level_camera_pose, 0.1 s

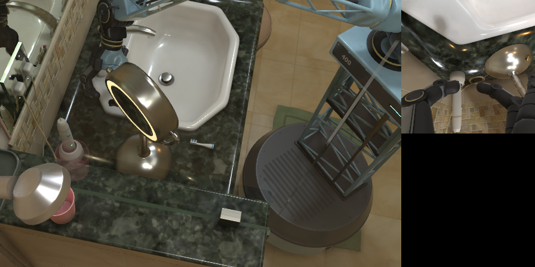R -186 1296 793, -15 83 -54, 89 -13 -44, 33, tips 0 -29 158, 30 124 157, 0 27 160, -30 124 157. Camera 1419, 7 88 47, 100 -8 0
R454824448485583446589487456033t500500500i500500500m500500500r500500500

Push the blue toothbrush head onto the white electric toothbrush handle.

R467824452489587452580480444030t500501499i500498502m500495498r500499501
